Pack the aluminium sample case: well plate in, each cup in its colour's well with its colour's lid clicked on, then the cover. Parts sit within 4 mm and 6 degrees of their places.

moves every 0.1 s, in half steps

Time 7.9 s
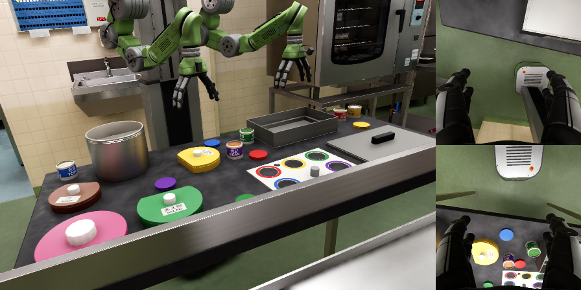C524 R479561494500600500585500553126t518426647i518574647m482574647r482426647e425526541 L577561543500600500415500447126t518574647i518426647m482426647r482574647e519524586

R498500502 L498498502
R498494502 L498492502
R498480502e500480500 L498480502e500482500
R498462502e500464500 L498464502e500466500
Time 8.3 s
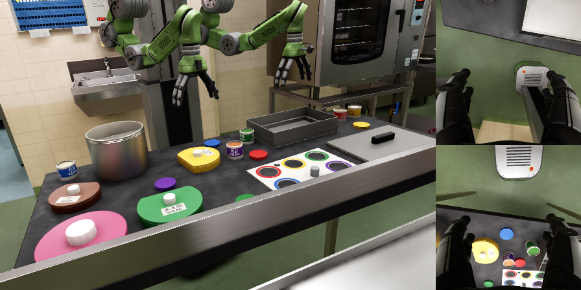C524 R479558494500600500585500553126t518426647i518574647m482574647r482426647e425525541 L577558543500600500415500447126t518574647i518426647m482426647r482574647e519522586

R498454502e502458498 L498454502e500456500
R498456502e500458500 L498456502e500456500
R500466500e500466500 L500466500e500466500
R500482500e500482500 L500482500e500482500
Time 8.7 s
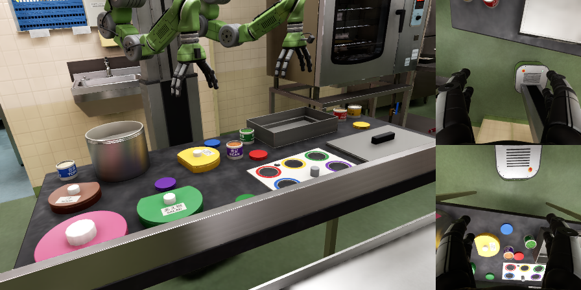C524 R479550494500600500585500553126t518426647i518574647m482574647r482426647e425515541 L577550543500600500415500447126t518574647i518426647m482426647r482574647e519513586

hold
hold
L498498502
hold
hold
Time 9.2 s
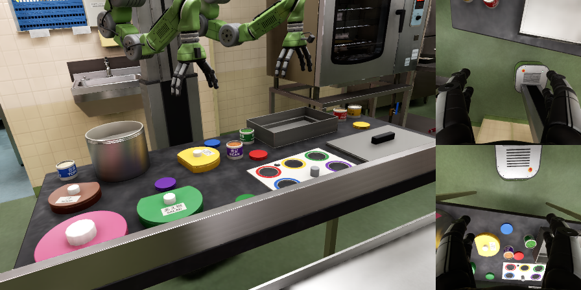C524 R479550494500600500585500553126t518426647i518574647m482574647r482426647e425515541 L577550543500600500415500447126t518574647i518426647m482426647r482574647e519513586

R498500502 B505499500
B513498500
B524497501
B533496501
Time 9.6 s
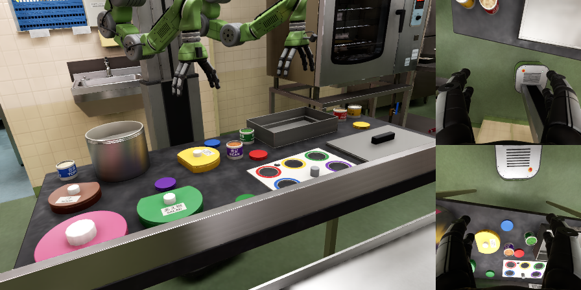C524 R482549489501600499585500553126t518426647i518574647m482574647r482426647e427516536 L579549538500600500415500447126t518574647i518426647m482426647r482574647e521513582

B542494501
B549493501
B553492501
B556492501
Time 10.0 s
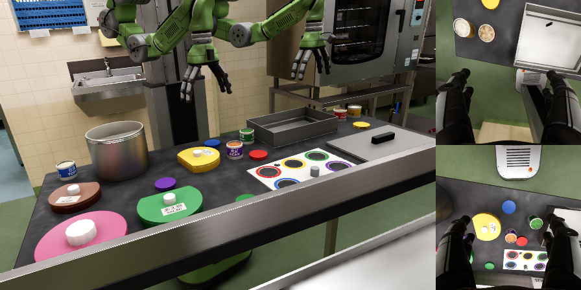C524 R491550468500600500585500553126t518426647i518574647m482574647r482426647e435516518 L589550518500600500415500447126t518574647i518426647m482426647r482574647e529513563

B557492501
B556492501
B552493501
B547494501
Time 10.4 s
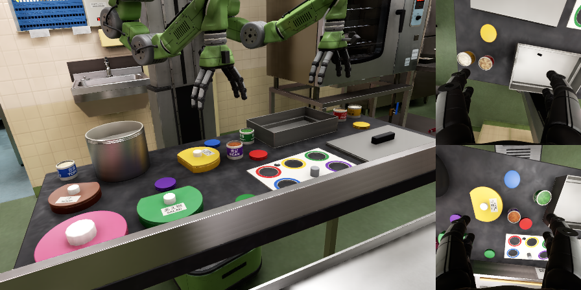C524 R501550446500600500585500553126t518426647i518574647m482574647r482426647e445515496 L599550496500600500415500447126t518574647i518426647m482426647r482574647e539513542

B541494501
B532495501
B523497501
B513499500
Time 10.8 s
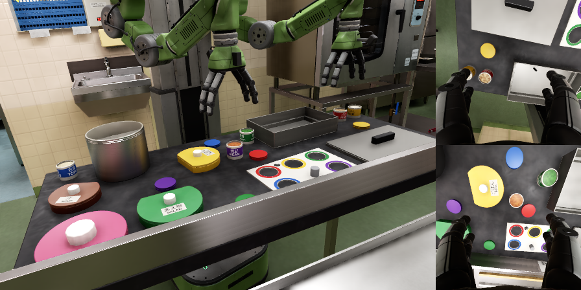C524 R506550434500600500584500553126t518426647i518574647m482574647r482426647e451515483 L604550485500600501415500447126t518574647i518426647m482426647r482574647e544513529

R497496508
hold
hold
hold
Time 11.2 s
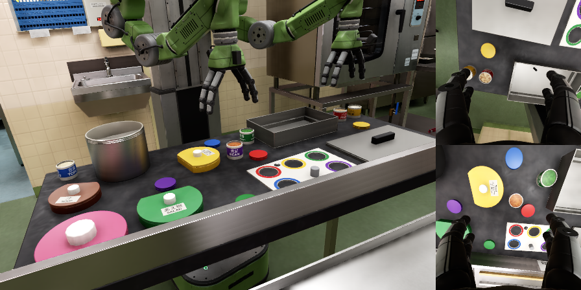C524 R506550436500600499585500553126t518426647i518574647m482574647r482426647e451515482 L604550486500600500415500447126t518574647i518426647m482426647r482574647e545513528

hold
hold
hold
hold
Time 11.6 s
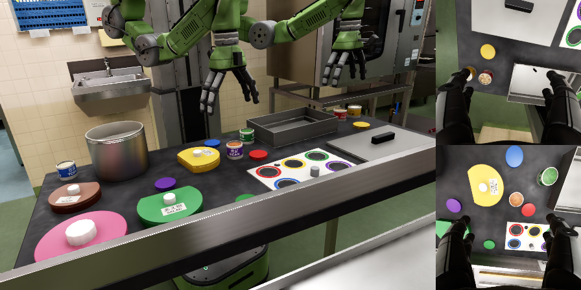C524 R507550434500600500585500553126t518426647i518574647m482574647r482426647e452515482 L604550485500600500415500447126t518574647i518426647m482426647r482574647e545513528

hold
R490500478 L484506479500516498500t500498500i500502500m500502500r500498500
R479500445 L470516450501532496500t500492500i500508500m500508500r500492500
R469502415 L461524424503546494500t500488500i500512500m500512500r500488500e500534476
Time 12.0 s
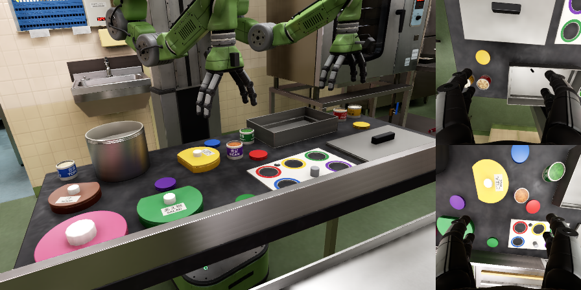C524 R504550428500600500585500553126t518426647i518574647m482574647r482426647e453515480 L600552478502600501408502460121t518569647i518431647m482431647r482569647e545514526

R460504397e512498478 L452528408503556494500t500489500i500511500m500511500r500489500e501534470
R451504389 L447530403501562494500t500492500i500511500m500511500r500489500e498522467
R444502392 L446528405499562494500t500494500i500511500m500511500r500489500e496512469
R435504399 L448530407497560495500t500495500i500511500m500511500r500489500
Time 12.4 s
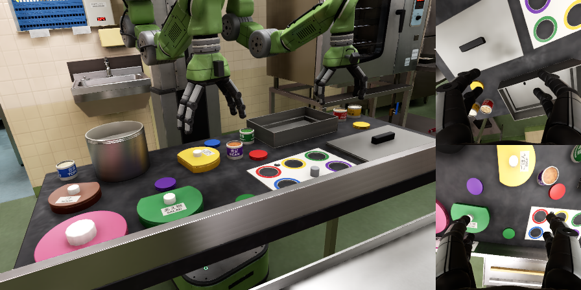C524 R493551404500600501584499553126t518426647i518574647m482574647r482426647e457513470 L589559458507600501400507504096t518557647i518445647m482445647r482555647e544520519

R430502406 L448528407497560495500t500495500i500511500m500511500r500489500
R421502410 L448528407497562493500t500493500i500511500m500511500r500489500
R413504417 L448530405497562493500t500492500i500511500m500511500r500489500
R405504428 L450530406495560495500t500491500i500512500m500512500r500488500
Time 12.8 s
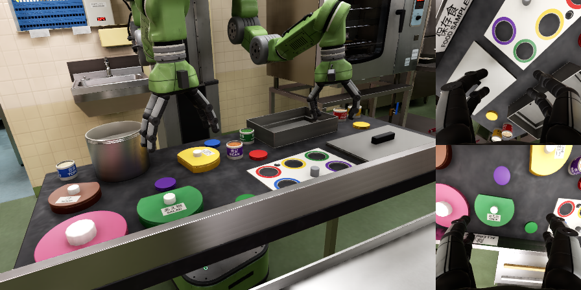C524 R476552386501600501584499553126t518426647i518574647m482574647r482426647e456512458 L578565437510599496412511547075t518549647i518458647m482458647r482542647e544524510

R397504439 L450530408495560495500t500491500i500512500m500512500r500488500
R390504456 L450530408492562497500t500491500i500512500m500512500r500488500
R386504469 L451532412492560497500t500492500i500512500m500512500r500488500
R383504485 L457534421492552497500t500490500i500505500m500505500r500494500
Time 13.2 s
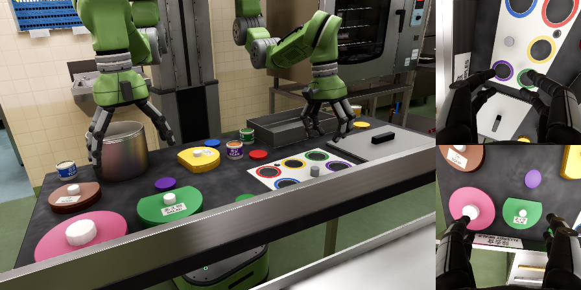C524 R452554377501600500584499554126t518426647i518574647m482574647r482426647e450511452 L567573418509599489441515579050t518538647i518472647m482472647r482528647e542526499

R381504497 L465536435494544497500t500488500i500506500m500506500r500494500
R380504511 L478540455494532499500t500488500i500504500m500504500r500496500
R383502519 L490538476496518499500t500497499i500506499m500506499r500494499
R387502530 L497524493498508500500t500490497i500518495m500518495r500482495
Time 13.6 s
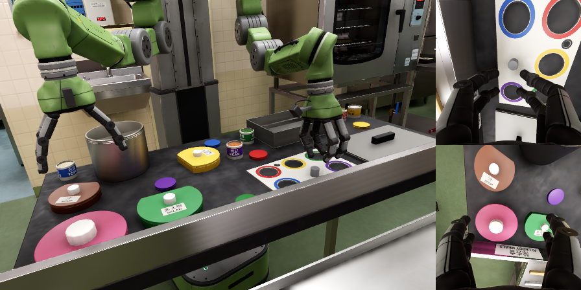C524 R427555379501600500584499554126t518426647i518574647m482574647r482426647e442511453 L562581408508599485458517589034t518528647i518477646m482477646r482522646e541527493

R388502536 L500508500498502502500t500498500i500502500m500502500r500498500
R389502543 Lt500490498i500510497m500510497r500490497
R396502544 L503500505t500500501i500492502m500492502r500509502
R420502538
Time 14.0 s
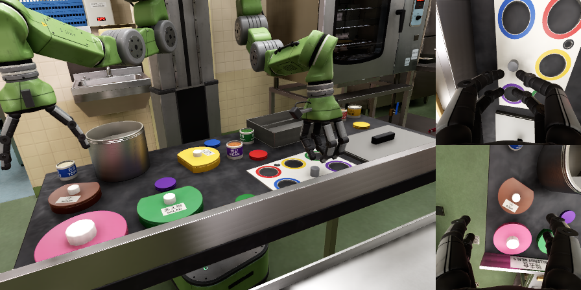C524 R404556388501600500585499553126t518426647i518574647m482574647r482426647e435511456 L562581408507598484458517589021t518521646i518483645m482483645r482517645e541528493

R446500529
R472498517
hold
hold
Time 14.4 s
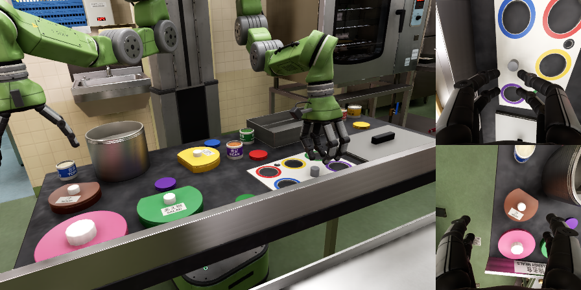C524 R399556391500600500584500554126t518426647i518574647m482574647r482426647e433511457 L563581408507598484458517589029t518523646i518478646m482478646r482523646e541528493

hold
hold
hold
L499496504
R501498504
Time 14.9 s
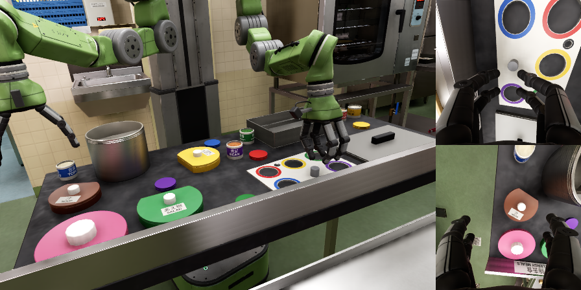C524 R399556391500600500585500553126t518426647i518574647m482574647r482426647e434511457 L563581408507598484458517589029t518523646i518478646m482478646r482523646e541528494

L501498504
hold
hold
hold
L493514503
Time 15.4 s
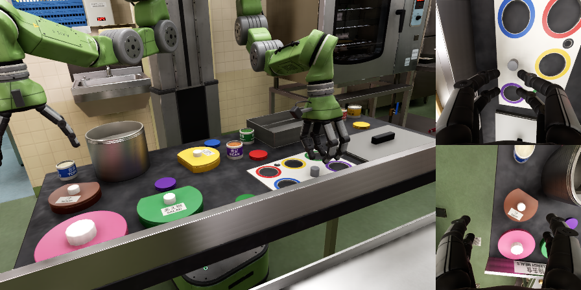C524 R399556391500600500585500553126t518426647i518574647m482574647r482426647e434511458 L563581409507598484458517589029t518523646i518478646m482478646r482523646e541528494

L489530504500498500500
L491536504
L495530503
L497520504
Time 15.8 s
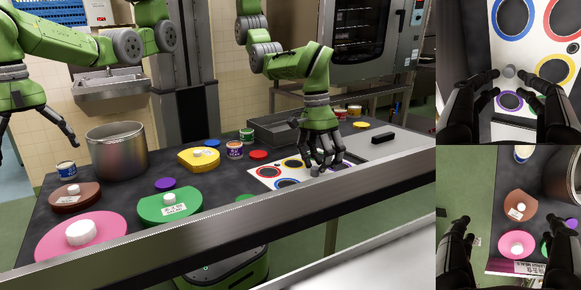C524 R399556391500600500585500553126t518426647i518574647m482574647r482426647e434511458 L561588409507599485458517589029t518523646i518478646m482478646r482523646e541530494

L500510502
hold
hold
hold
Lt500496500i500505500m500505500r500495500
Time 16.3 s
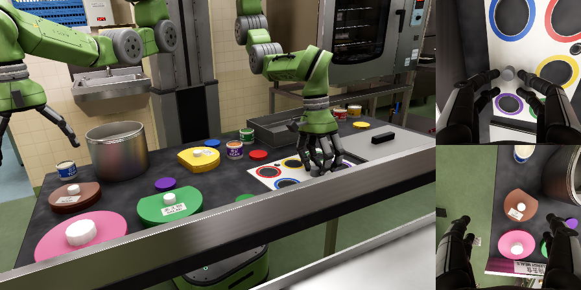C524 R399556391500600500585500553126t518426647i518574647m482574647r482426647e434511458 L561589409507598484458517589029t518523646i518478646m482478646r482523646e540530494

hold
Lt500496500
Lt500496500i500505500m500505500r500495500
Lt500496500i500505500m500505500r500495500
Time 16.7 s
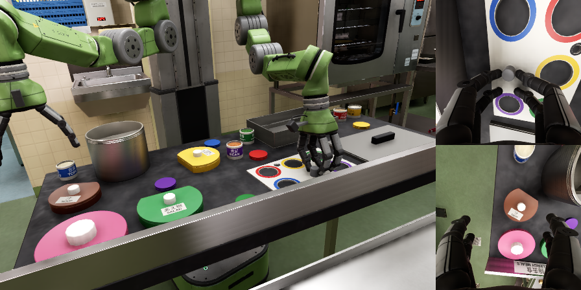C524 R399556391500600500585500553126t518426647i518574647m482574647r482426647e434511458 L561589409507598484458517589020t518518646i518482647m482483646r482518646e540530494

Lt500501500i500501500
Li500499500m500505500r500495500
L499500504500498500500m500505500r500495500
Lt500498500i500503499m500501500r500499500
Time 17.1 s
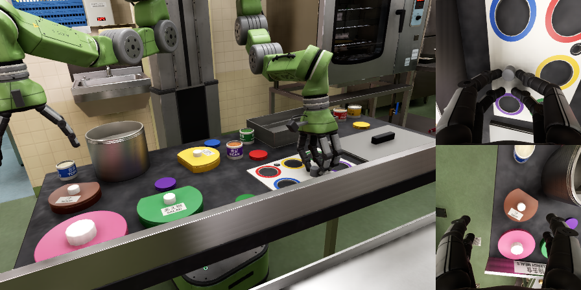C524 R399556391500600500585500553126t518426647i518574647m482574647r482426647e434511458 L561589409507598484457517589021t518519647i518482647m482488647r482512647e540530494

Lt500489496i500517493m500513494r500487494
L502498502t500479492i500530486m500525486r500475486
Lt500474487i500537479m500531480r500469480
Lr500473483
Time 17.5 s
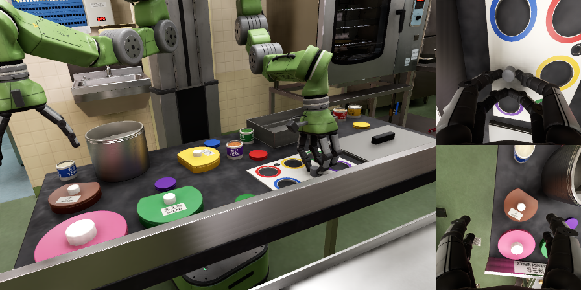C524 R399556391500600500585500553126t518426647i518574647m482574647r482426647e434511458 L561589409508599485457517589015t518516646i518485646m482495643r482505643e540530494

Lt500475487
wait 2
L500468502
L500436502
L500408502
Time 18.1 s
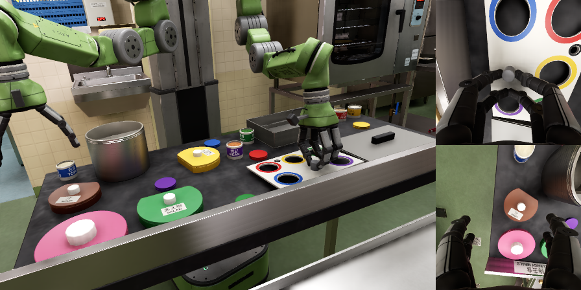C524 R399556391500600500585500553126t518426647i518574647m482574647r482426647e434511458 L561583409508598484457517588015t518516646i518485646m482495643r482505643e540528494

L499396504
L500406502
L501432504
L502464502
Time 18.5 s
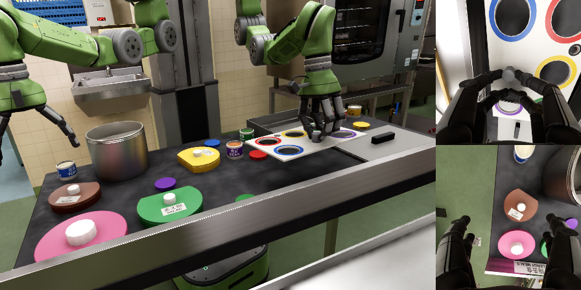C524 R399556391500600500585500553126t518426647i518574647m482574647r482426647e434511458 L561565409508598484457518588015t518516646i518485646m482495643r482505643e541522493

L502486502500500500500
hold
hold
hold
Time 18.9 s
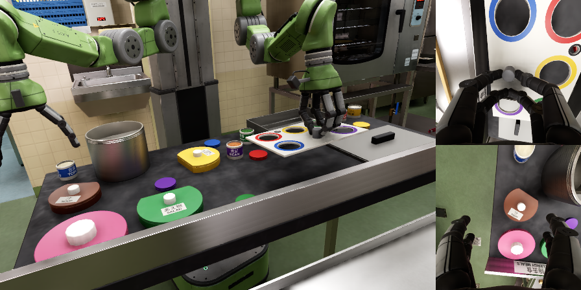C524 R399556391500600500585500553126t518426647i518574647m482574647r482426647e434511458 L561563409508598484457518589015t518516646i518485646m482495643r482505643e541521492

B494505500
B484513500
B473522500
B464530500
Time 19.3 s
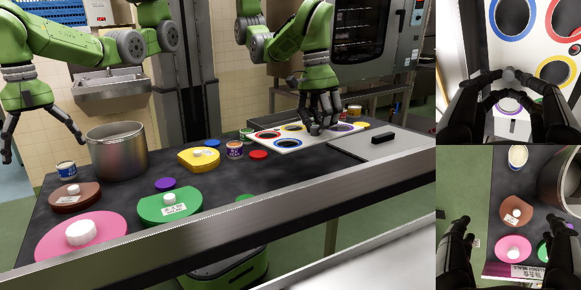C524 R400557399500600501585499553126t518426647i518574647m482574647r482426647e435510466 L562564418508599485457517589015t518516646i518485646m482495643r482505643e542522500

B456536501
B452539501
B453539501
B457536500
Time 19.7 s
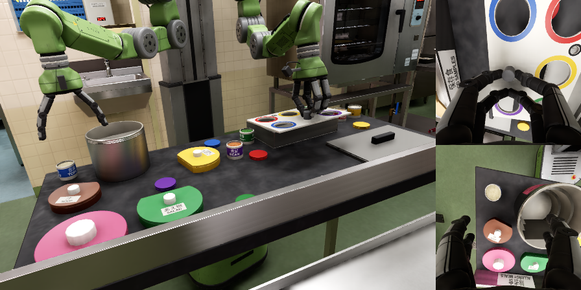C524 R404555427500600499584500554126t518426647i518574647m482574647r482426647e438511490 L566563446508598484457518588015t518516646i518485646m482495643r482505643e545522525

B462531500
B470523500
B481515500
hold
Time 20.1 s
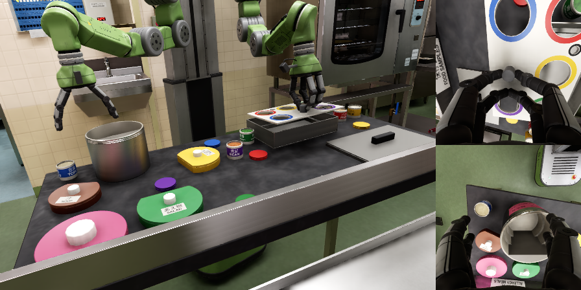C524 R405555442500600499584500554126t518426647i518574647m482574647r482426647e440511507 L567563460508598484457518588015t518516646i518485646m482495643r482505643e547521542

hold
hold
hold
hold
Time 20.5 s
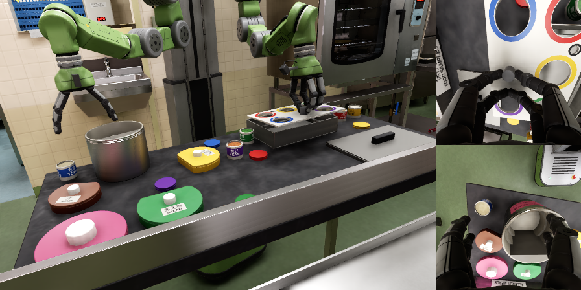C524 R405556439500600500584500554126t518426647i518574647m482574647r482426647e440511507 L567564457508598485457517588015t518516646i518485646m482495643r482505643e547521542

R500492512
L500494510
hold
hold
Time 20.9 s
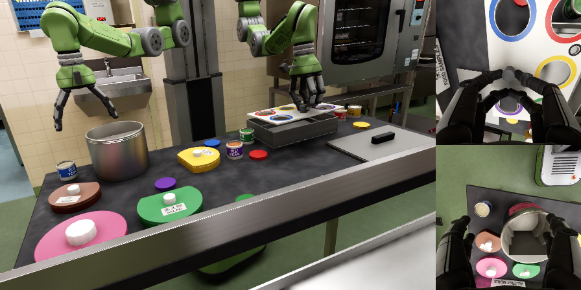C524 R405555441500600500584500554126t518426647i518574647m482574647r482426647e440510507 L567563459508598484457518588015t518516646i518485646m482495643r482505643e547521542

hold
hold
L499494508500512500500
L497488516500526500500
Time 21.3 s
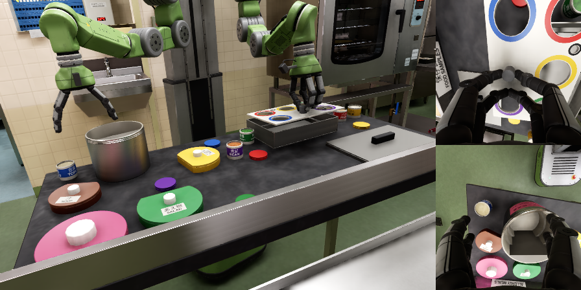C524 R405556440500600500584500554126t518426647i518574647m482574647r482426647e440510507 L567563459507598484462518591015t518516646i518485646m482495643r482505643e547522542

L496490522500542500500
L495494526500556500500
L493500527500564502500
L491498525500564502500
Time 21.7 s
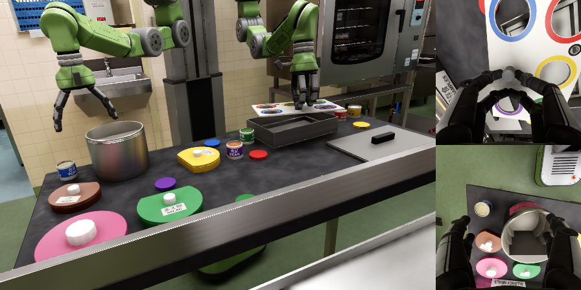C524 R405556440500600500584500554126t518426647i518574647m482574647r482426647e440510507 L565562464498598482507518598015t518516646i518485646m482495643r482505643e548524547

L491498525502564500500
L493496527502564500500
L491496527500564500500
L491498527500564500500
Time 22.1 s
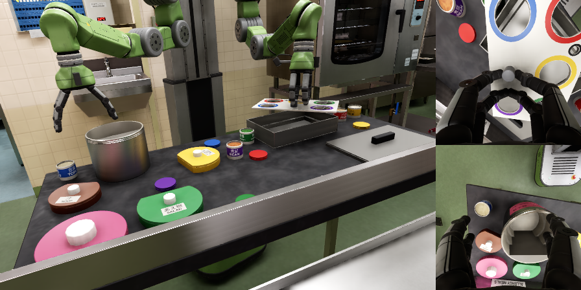C524 R405556440500600500584500554126t518426647i518574647m482574647r482426647e440510507 L563562469492598484546518587015t518516646i518485646m482495643r482505643e548525549

L493498527502564500500
L493498525502564500500
L491498525500564500500e504504501
L491498525500564500500e502500500
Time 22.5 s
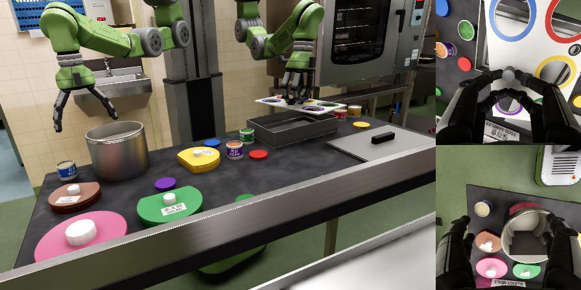C524 R405556440500600500584500554126t518426647i518574647m482574647r482426647e440511507 L561562474486598490581518556015t518516646i518485646m482495643r482505643e549525550

Re500502500 L491498525502564500500e500486502
L491496525502564500500
L491498527500564500500
L491498525500564500500
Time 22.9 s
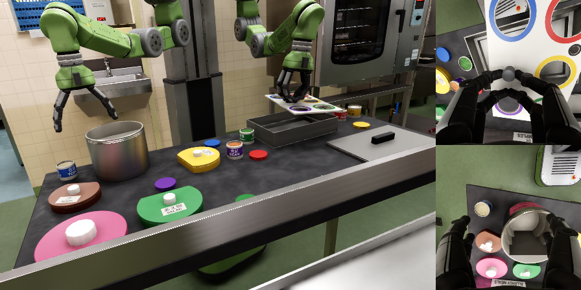C524 R405556440500600500584500554126t518426647i518574647m482574647r482426647e440511507 L559562479483598498598518513015t518516646i518485646m482495643r482505643e549523551

L491498525500564500500
L491498525500564500500
L491498527500562498500
L489496525500562498500
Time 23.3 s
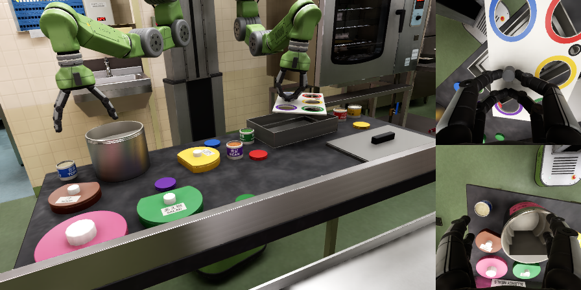C524 R405556440500600500584500554126t518426647i518574647m482574647r482426647e440511507 L557561484484599506593517467015t518516646i518485646m482495643r482505643e547521552

L489498526502564500500
L491498527502564500500
L491498525500564500500
L491500525500562500500
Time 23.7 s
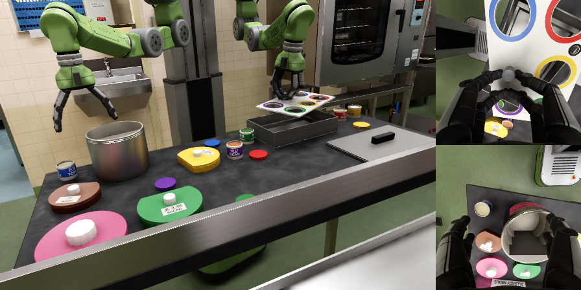C524 R405556440500600500584500554126t518426647i518574647m482574647r482426647e440511507 L555561489488598513567517428015t518516646i518485646m482495643r482505643e545517554

L492504523500554500500
L492506519500544500500
L494514513500532500500
L496522509500522500500
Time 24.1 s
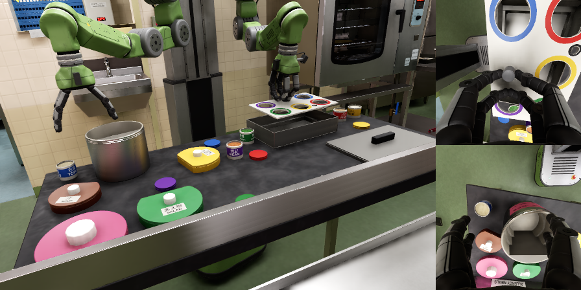C524 R405556440500600500584500554126t518426647i518574647m482574647r482426647e440511507 L554564493492598516543518412015t518516646i518485646m482495643r482505643e544517557

L499518506
L501506504498504500500
hold
hold
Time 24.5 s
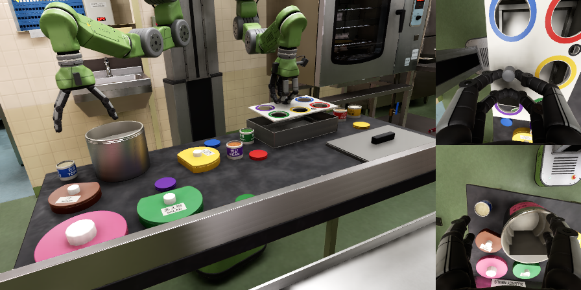C524 R405556440500600500584500554126t518426647i518574647m482574647r482426647e440511507 L554566493493599516540517410015t518516646i518485646m482495643r482505643e543520557

hold
L497516504496498497500
L497536506492498497500e495530517
Re500500498 L499544506492500497500e495530517
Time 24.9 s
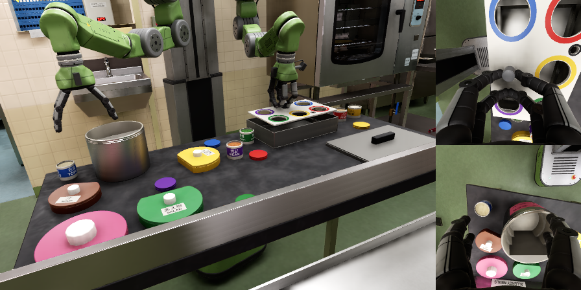C524 R405556440500600500584500554126t518426647i518574647m482574647r482426647e440511507 L553571493494599513541514410015t518516646i518485646m482495643r482505643e543523559

L500540502494500497500
L500536502
L502530502
L502528502
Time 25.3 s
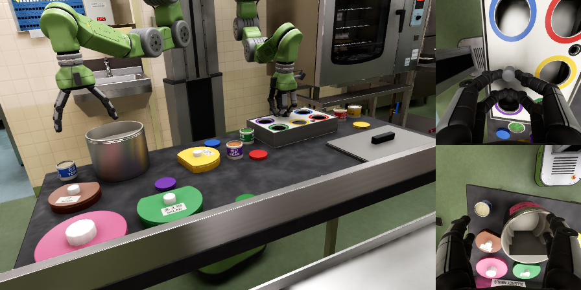C524 R405556440500600500584500554126t518426647i518574647m482574647r482426647e440511507 L553579493495599512541512410015t518516646i518485646m482495643r482505643e542528561

L500526502
L499526504
L501524504t500475487i500535481
L502514502
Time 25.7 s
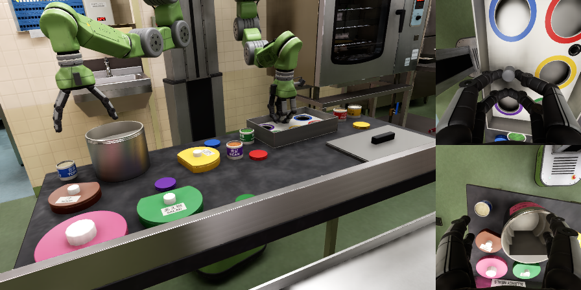C524 R405556440500600500584500554126t518426647i518574647m482574647r482426647e440511507 L553584493495599512541513410015t518516646i518485646m482495643r482505643e542531561

hold
hold
L499498504
Lt500480491i500528487m500521488r500479488
Lt500493498i500510497m500507497r500493497
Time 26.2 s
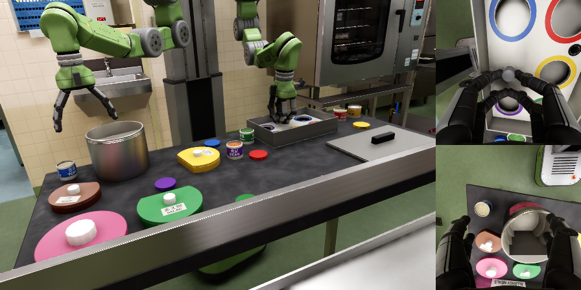C524 R405556440500600500584500554126t518426647i518574647m482574647r482426647e440511507 L553584493495599511542512410016t518517646i518485646m482495643r482506643e542532562

Lt500501500i500499500m500499500r500501500
Lt500501500m500499500r500501500
Lt500501500i500498500m500499500r500501500
Lt500501500i500498500m500498500r500502500
Lt500504499i500496499m500493500r500507500
Lt500505500i500495500m500489502r500511502
